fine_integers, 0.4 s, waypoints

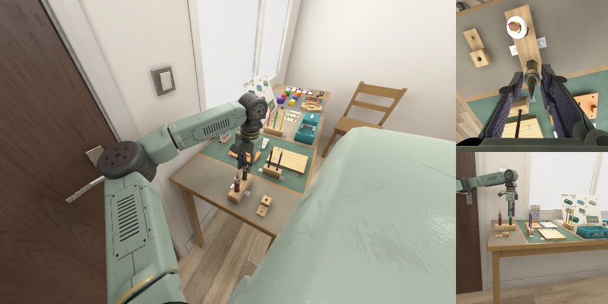R 458 -445 115, 1 0 -100, 100 -6 1, 28. Base. Camera 213 -64 552, 52 -58 -63, -75 -67 0
45804,-44510,11480,22867,21486,71,2826,0,0,0

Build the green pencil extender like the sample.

45785,-44470,11507,11740,29121,94,2828,-15,-2,1
